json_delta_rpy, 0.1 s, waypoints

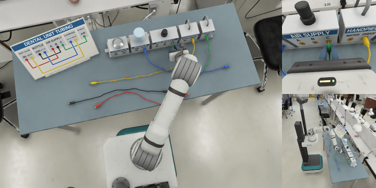R 654 -279 53, 78 4 -62, 4 -100 0, 14. Base. Camera 108 18 1367, 21 -3 -98, -16 -99 0

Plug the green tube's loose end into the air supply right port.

{"arm": {"position": {"x": 15.0, "y": 1.2, "z": 0.2}, "rotation": {"roll": 0.0, "pitch": 1.1, "yaw": 0.9}, "grip": 0.00}}
